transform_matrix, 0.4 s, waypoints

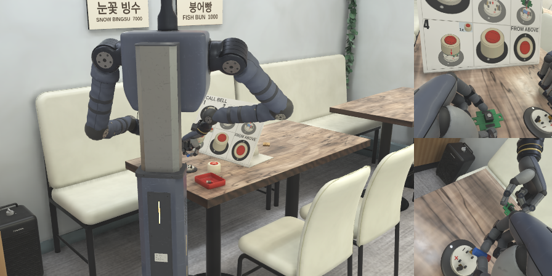R 350 -18 63, 0 1 -100, 43 90 0, 0, tips 17 35 106, 19 55 108, 7 44 69, -10 41 61, -21 40 55. L 444 97 66, -45 -58 -68, -77 63 -4, 15, tips 15 -26 124, 15 -66 126, 6 -45 63, -10 -43 56, -22 -42 51. Base. Camera -1525 -337 713, 95 12 -28, 13 -99 -1
right matrix: -0.902 0.432 -0.003 0.350 0.432 0.902 0.005 -0.018 0.005 0.003 -1.000 0.063; gripper: 0.000; thumb: 0.017 0.035 0.106; index: 0.019 0.055 0.108; middle: 0.007 0.044 0.069; ring: -0.010 0.041 0.061; little: -0.021 0.040 0.055
left matrix: -0.453 -0.772 -0.446 0.444 -0.508 0.634 -0.583 0.097 0.733 -0.038 -0.679 0.066; gripper: 0.015; thumb: 0.015 -0.026 0.124; index: 0.015 -0.066 0.126; middle: 0.006 -0.045 0.063; ring: -0.010 -0.043 0.056; little: -0.022 -0.042 0.051
base: 0.000 0.000 0.000

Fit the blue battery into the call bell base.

right matrix: -0.325 0.946 -0.005 0.349 0.946 0.325 0.003 -0.017 0.005 -0.004 -1.000 0.063; thumb: 0.018 0.037 0.105; index: 0.019 0.053 0.107; middle: 0.006 0.043 0.069
left matrix: -0.449 -0.778 -0.440 0.444 -0.512 0.627 -0.587 0.097 0.732 -0.038 -0.680 0.066; gripper: 0.000; thumb: 0.017 -0.035 0.122; index: 0.016 -0.057 0.123; little: -0.021 -0.041 0.051
base: 0.000 0.000 -0.001
